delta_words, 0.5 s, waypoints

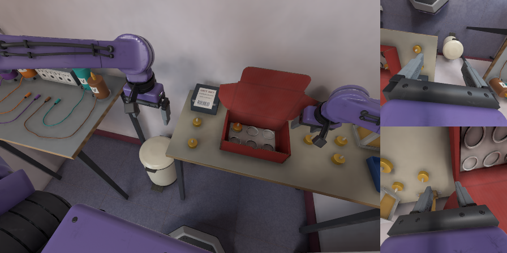R 406 512 374, 10 93 35, -97 0 26, 55. L -121 427 353, 0 100 0, -95 0 30, 94. Base. Camera 620, 0 81 59, 100 0 0

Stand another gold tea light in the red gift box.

R right 75 down 46 near 7 tipaway 0 L tipaway 0 B500500500
